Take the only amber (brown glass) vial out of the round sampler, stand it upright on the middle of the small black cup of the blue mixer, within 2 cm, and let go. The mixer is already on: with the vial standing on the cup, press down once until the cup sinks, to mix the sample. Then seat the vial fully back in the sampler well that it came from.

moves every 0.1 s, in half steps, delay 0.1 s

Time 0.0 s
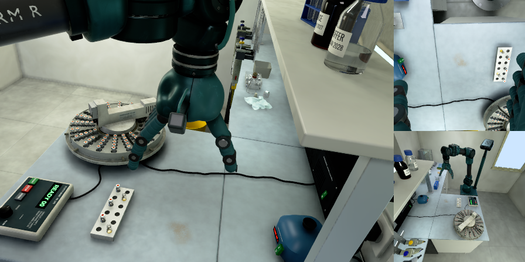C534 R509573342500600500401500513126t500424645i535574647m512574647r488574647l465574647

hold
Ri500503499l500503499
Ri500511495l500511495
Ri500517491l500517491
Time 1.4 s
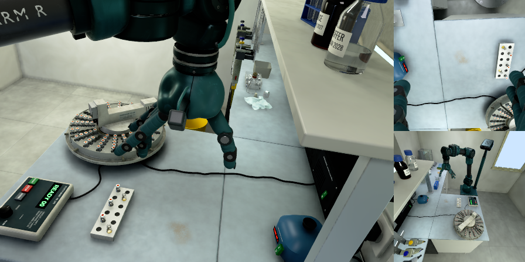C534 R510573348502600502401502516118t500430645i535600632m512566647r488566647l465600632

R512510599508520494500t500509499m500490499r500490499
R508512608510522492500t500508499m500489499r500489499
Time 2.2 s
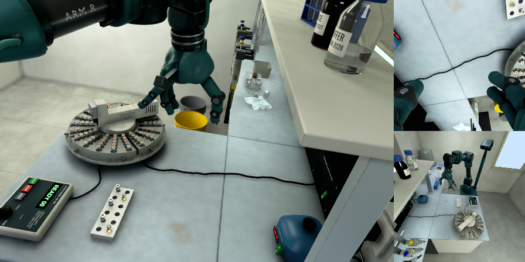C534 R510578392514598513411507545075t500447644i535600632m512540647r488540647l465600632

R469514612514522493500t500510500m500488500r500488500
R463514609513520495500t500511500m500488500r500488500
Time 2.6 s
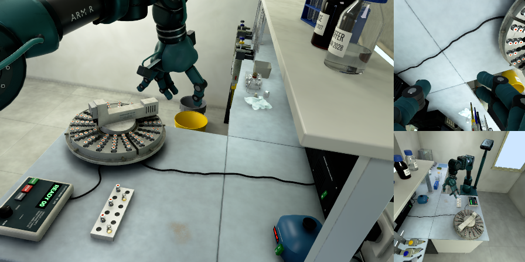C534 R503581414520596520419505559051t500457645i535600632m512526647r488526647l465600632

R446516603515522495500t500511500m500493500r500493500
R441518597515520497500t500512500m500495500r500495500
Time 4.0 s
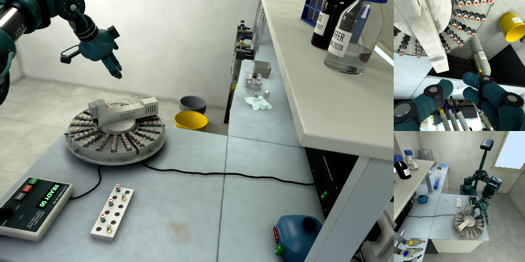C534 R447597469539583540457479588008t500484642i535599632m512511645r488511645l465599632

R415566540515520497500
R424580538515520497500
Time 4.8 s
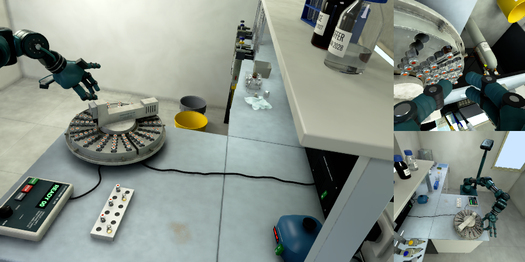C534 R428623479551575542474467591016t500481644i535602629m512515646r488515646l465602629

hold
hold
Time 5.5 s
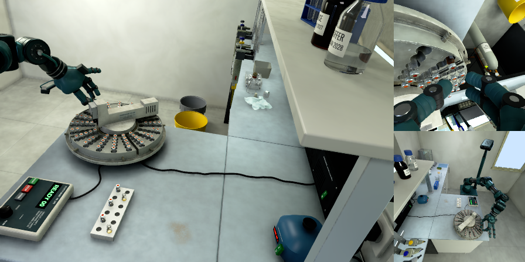C534 R428628480551575542474467591016t500481644i535602629m512515646r488515646l465602629

R503526503
R505516503
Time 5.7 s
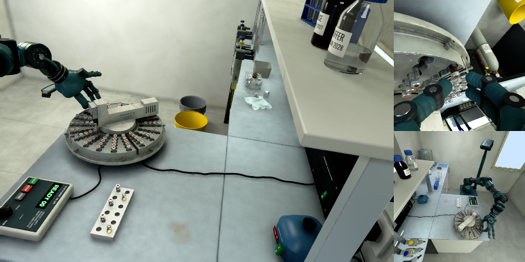C534 R428631480551575542474467591016t500481644i535602629m512515646r488515646l465602629

R503508503
hold
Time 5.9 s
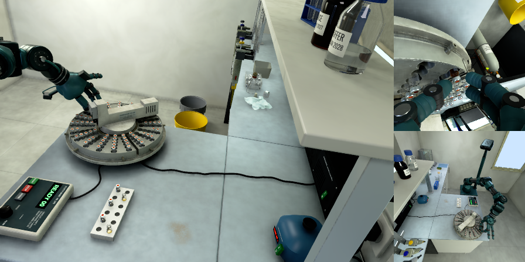C534 R429633480551575542474467591016t500481644i535602629m512515646r488515646l465602629

hold
Rt500501500m500499500r500499500
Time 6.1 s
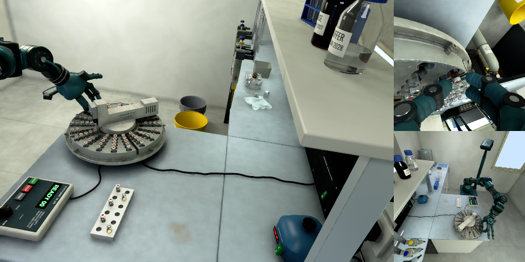C534 R429633480551575542474467591016t500481644i535602629m512515646r488515646l465602629

Rt500504500m500496500r500496500
hold
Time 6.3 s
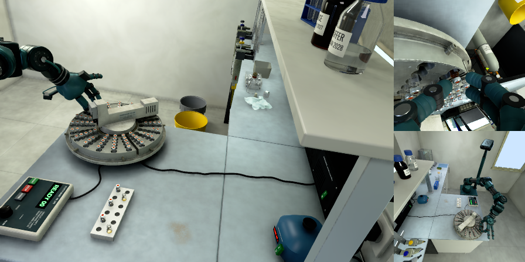C534 R429633480551575542474467591015t500482644i535602629m512515646r488515646l465602629

Rt500504500m500496500r500496500
Rt500504500m500496500r500496500
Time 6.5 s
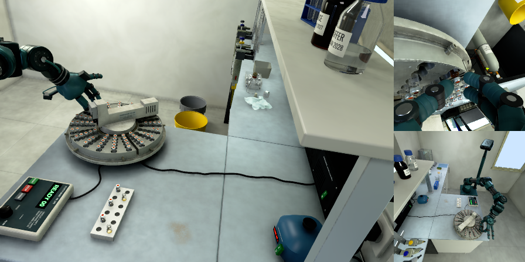C534 R429633480551575542474467591010t500484644i535602629m512512646r488512646l465602629

Rt500504500m500496500r500496500
Rt500504500m500496500r500496500
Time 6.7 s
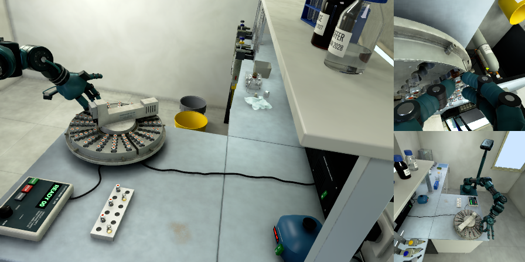C534 R429633480551575542474467591006t500486644i535602629m512511646r488510646l465602629

Rt500499500m500501500r500496500
Rr500496500
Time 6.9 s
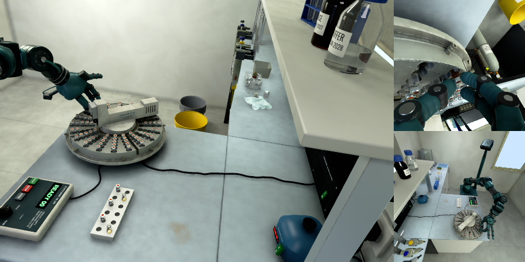C534 R429633480551575542474467591004t500486645i535602629m512510647r488508646l465602629

Rt500503499i500499501m500497499r500500499l500499501
Rt500507498i500495504m500494498r500498499l500495504
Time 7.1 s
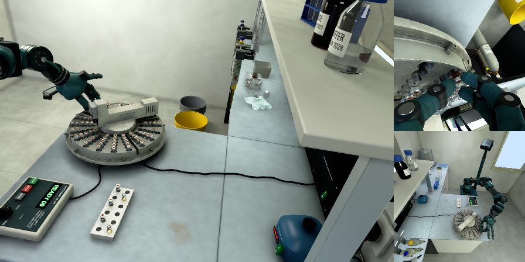C534 R429633480551575542474467591005t500485644i535602629m512511647r488506646l465602629

Ri500494505r500499499l500494505
R500498500i500494505l500494505
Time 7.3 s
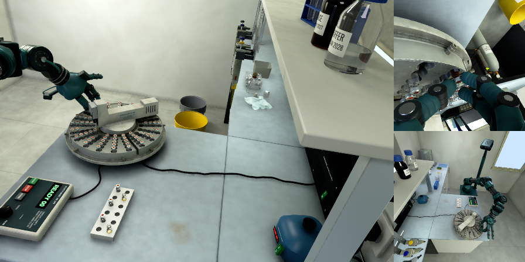C534 R429633480551575542474467591002t500487644i535599632m512510647r488505645l465599632

R500488500i500494505l500494505
R500476500t500504498i500493505l500493505
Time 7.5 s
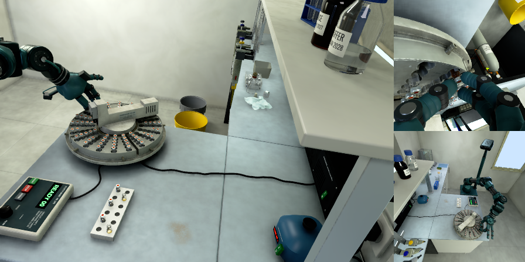C534 R429633480551575542474467591001t500488644i535596634m512510647r488505645l465596634

R500464500i500493505m500494498l500493505
R500460500i500493504l500493504
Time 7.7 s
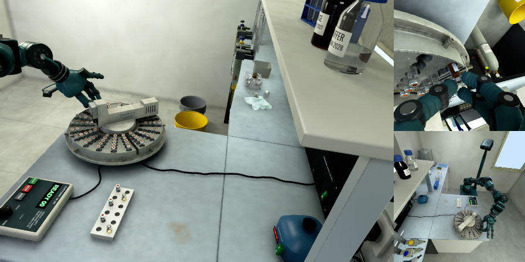C534 R429629480550575542473467591001t500488644i535591638m512510647r488505645l465591638

R500464500i500494504l500494504
R500474500
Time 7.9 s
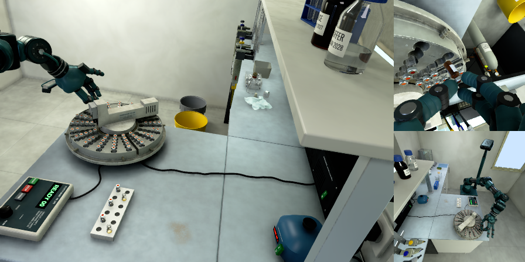C534 R429625480550575542473467591001t500488644i535587640m512510647r488505645l465587640

R500486500t500503499i500496502l500496502
hold
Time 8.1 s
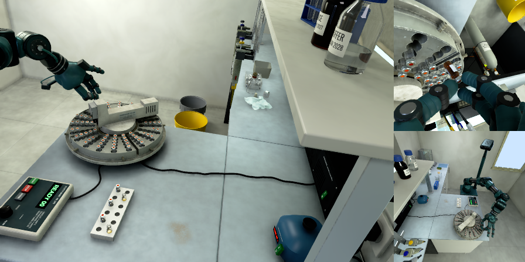C534 R429623480550575542473467591001t500488644i535585642m512510647r488505645l465585642

hold
Ri500499501l500499501
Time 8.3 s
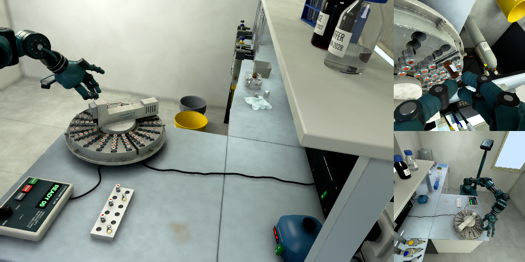C534 R429623480550575542473467591001t500488644i535583643m512510647r488505645l465583643

hold
R503490497502502500500
R510474492503504503500
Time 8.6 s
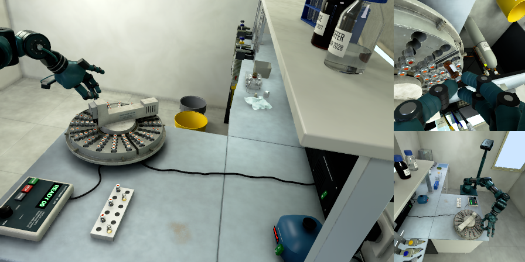C534 R429623480551575542474467591001t500488644i535583643m512510647r488505645l465583643

R520452484507506506500i500501499m500493497l500501499
R532432475508510508500
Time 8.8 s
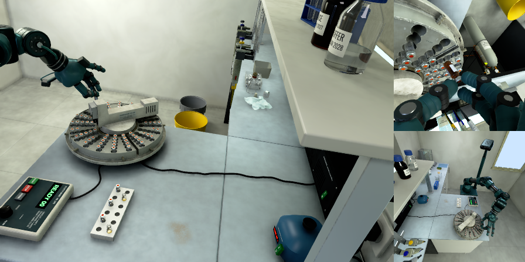C534 R431618479550575543476465590001t500488644i535583643m512510647r488505645l465583643

R548422462510514508500
R563426449510516508500i500499500l500499500
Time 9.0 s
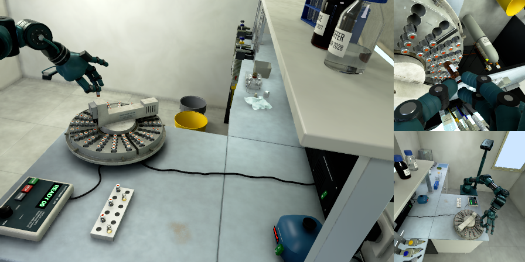C534 R434612476550575543480462590001t500488644i535583643m512510647r488505645l465583643

R574444435509518506500
R584468427507520506500
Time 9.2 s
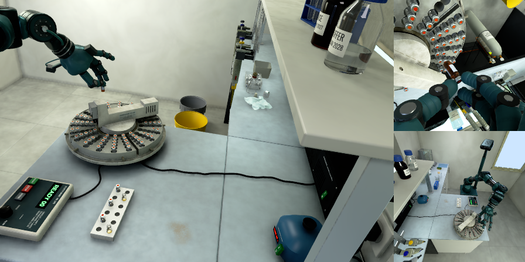C534 R440605471550575543486458590001t500488644i535583643m512510647r488505645l465583643

R585488425505520503500
R587498421503520503500
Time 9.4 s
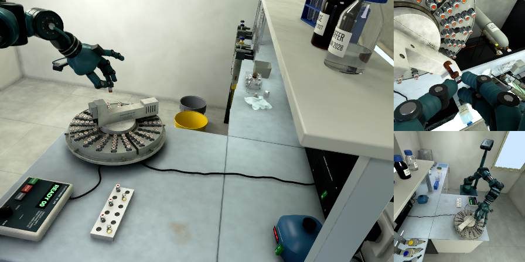C534 R449603464552575541493456589001t500488644i535582643m512510647r488505645l465582643

R587506421502520500500
R587508421500520500500
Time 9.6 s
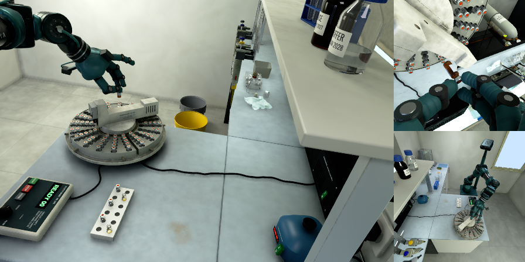C534 R458603456554575538500454589001t500488644i535582643m512510647r488505645l465582643

R587508423500520500500
R587506421502520500500
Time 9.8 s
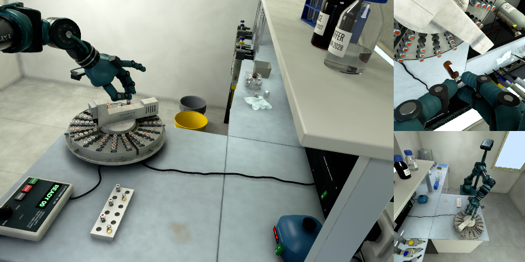C534 R467604448557575535506454589001t500488644i535582643m512510647r488505645l465582643

R587508423502520500500
R587508421502520500500
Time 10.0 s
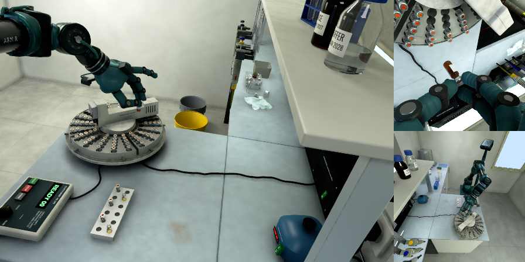C534 R476604440559574532512453588001t500488644i535582643m512510647r488505645l465582643

R587508423502520500500
R587506421502520500500
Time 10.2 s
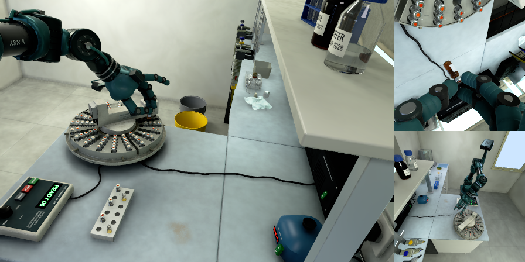C534 R484605432561574528518453586001t500488644i535582643m512510647r488505645l465582643

R587508423502520500500
R587508421502520500500
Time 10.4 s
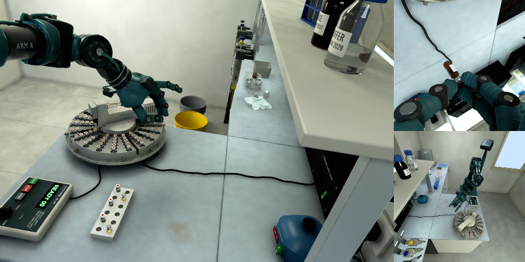C534 R493606424562574524524452584001t500488644i535582643m512510647r488505645l465582643

R587508421502520500500
R587506421502520500500
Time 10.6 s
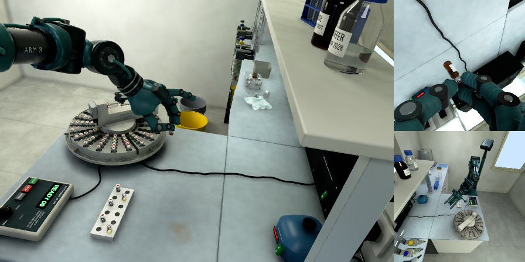C534 R502607416564574521530452582001t500488644i535582643m512510647r488505645l465582643

R587508423502520500500
R587510421502520500500
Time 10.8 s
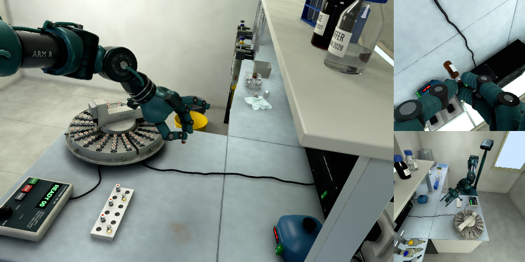C534 R511608408565574517535451580001t500488644i535582643m512510647r488505645l465582643

R589508424502518498500
R589508426502518498500
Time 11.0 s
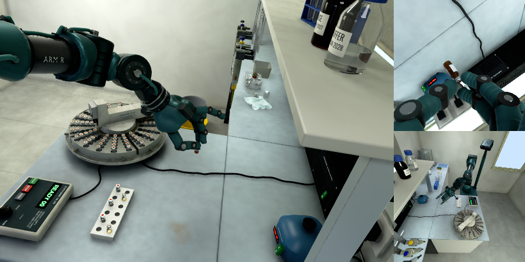C534 R520609401566574513541450577001t500488644i535582643m512510647r488505645l465582643

R592510428502518498500
R594512431500518500500
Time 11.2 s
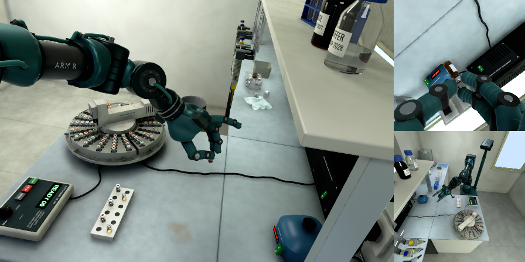C534 R529609393567574510545449573001t500488644i535582643m512510647r488505645l465582643

R597512434500516500500
R598514438502516498500
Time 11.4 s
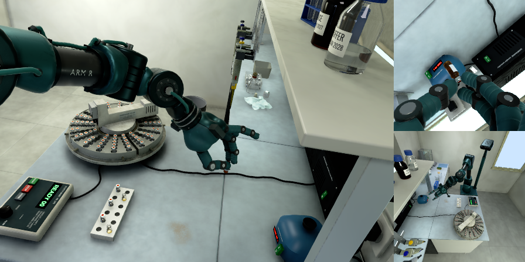C534 R539611386567574506550449571001t500488644i535582643m512510647r488505645l465582643

R600516440502516498500
R601516443502514498500
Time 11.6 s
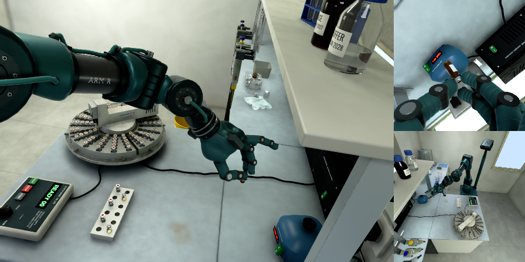C534 R551613379568574502554449566001t500488644i535582643m512510647r488505645l465582643

R603516445502514498500
R604518450502512498500
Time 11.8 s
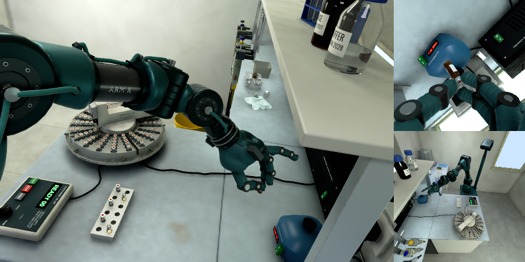C534 R562614373568574499557448563001t500488644i535582643m512510647r488505645l465582643

R602520455500510498500
R595518462500510498500
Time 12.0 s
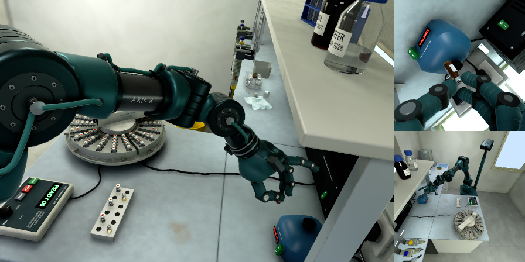C534 R569616369568573498559448561001t500488644i535582643m512510647r488505645l465582643

R576516470502508498500
R556512478
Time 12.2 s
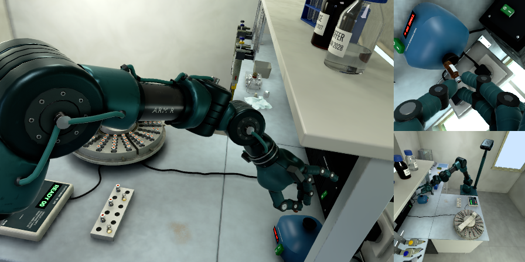C534 R580618365568573495561447559001t500488644i535582643m512510647r488505645l465582643

R534506487500502498500
R515502495
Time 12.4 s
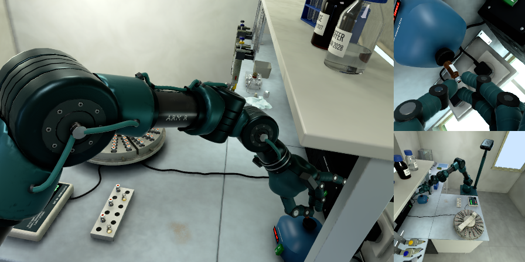C534 R584619364568573495561447558001t500488644i535582643m512510647r488505645l465582643

hold
hold
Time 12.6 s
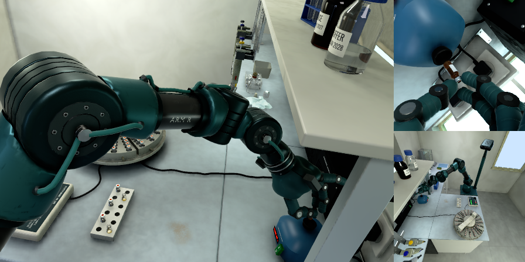C534 R585619363568573495561447558001t500488644i535582643m512510647r488505645l465582643

hold
R502510498498498500500
R505522497496496501500
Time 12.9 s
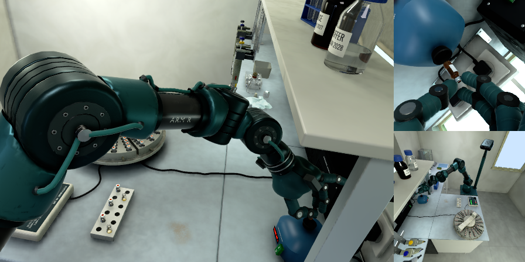C534 R585619363568573495561446558001t500488644i535582643m512510647r488505645l465582643

R504526499
R502522500
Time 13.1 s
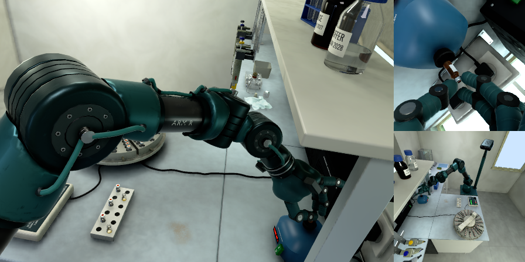C534 R586622363568573495561448560001t500488644i535582643m512510647r488505645l465582643

R500518500
R500512500t500502500m500494498
